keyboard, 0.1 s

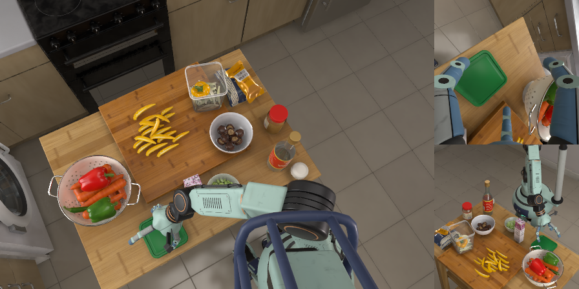R -152 1165 110, -49 83 -27, -78 -28 56, 137, tips 0 -77 147, 66 38 147, -66 39 147. Camera 1294, 4 94 33, 100 -4 0

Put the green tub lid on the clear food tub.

> f2 z5 thumb 0 -7 -2 index 6 3 -2 middle -5 3 -2
